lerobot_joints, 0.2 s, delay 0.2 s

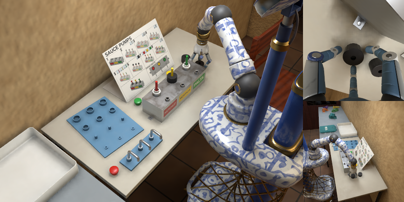R joints 30 55 -10 85 13 41 -49, 490 -315 834, 0 0 -100, 100 7 0, 67, tips 0 -41 147, 36 21 147, -37 21 146. Torso joints 580. Base. Camera -317 1070 2153, 45 -53 -72, -77 -64 -1
{"j1.pos": 29.5, "j2.pos": 54.7, "j3.pos": -10.0, "j4.pos": 85.2, "j5.pos": 12.6, "j6.pos": 41.2, "j7.pos": -48.9, "grip.pos": 47, "thumb_x.pos": 0.0, "thumb_y.pos": -41.0, "thumb_z.pos": 146.7, "index_x.pos": 35.8, "index_y.pos": 21.0, "index_z.pos": 146.9, "middle_x.pos": -36.6, "middle_y.pos": 21.0, "middle_z.pos": 146.5, "t1.pos": 579.6, "forward.pos": 0.0, "left.pos": 0.0, "turn_left.pos": 0.0}

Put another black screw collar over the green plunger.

{"j1.pos": 29.6, "j2.pos": 55.3, "j3.pos": -9.9, "j4.pos": 85.0, "j5.pos": 12.7, "j6.pos": 40.6, "j7.pos": -49.0, "grip.pos": 37, "thumb_x.pos": 0.0, "thumb_y.pos": -33.1, "thumb_z.pos": 146.8, "index_x.pos": 28.6, "index_y.pos": 16.3, "index_z.pos": 146.9, "middle_x.pos": -30.5, "middle_y.pos": 18.0, "middle_z.pos": 146.5, "t1.pos": 579.7, "forward.pos": -0.1, "left.pos": 0.0, "turn_left.pos": 0.0}
